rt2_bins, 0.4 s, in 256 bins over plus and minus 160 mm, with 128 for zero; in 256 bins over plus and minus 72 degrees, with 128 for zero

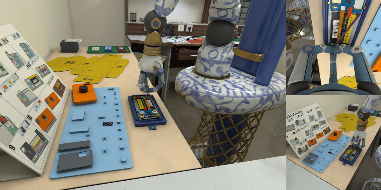R 358 4 48, 3 -2 -100, 82 -57 3, 0, tips 0 -9 133, 6 3 133, -8 4 133. Base. Camera 616 563 360, -35 -81 -47, -93 37 5

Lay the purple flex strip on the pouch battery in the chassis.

0 125 129 122 128 124 120 254 128 128 128 128 128 128 128 128 128 128 128 128
